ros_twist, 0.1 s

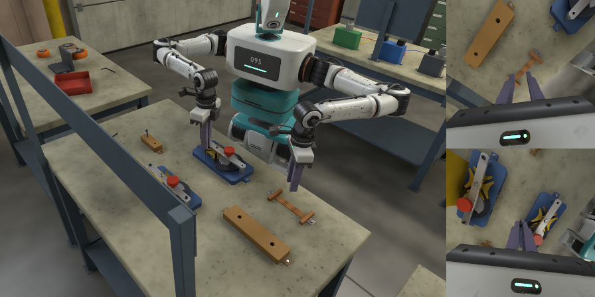R 462 -2 135, 0 -1 -100, -99 -13 0, 9. L 450 339 127, 0 0 -100, -80 -61 0, 32. Base. Camera 1233 588 862, -66 -44 -61, -58 82 3

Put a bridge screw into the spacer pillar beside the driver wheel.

right_twist: {linear: {x: -0.103, y: 0.213, z: 0.025}, angular: {x: -0.03, y: 0.01, z: 0.32}}
right_gripper: {position: 0.000}
left_twist: {linear: {x: 0.000, y: 0.000, z: 0.000}, angular: {x: 0.00, y: 0.00, z: 0.00}}
left_gripper: {position: 0.032}
cmd_vel: {linear: {x: 0.000, y: 0.000}, angular: {z: 0.00}}
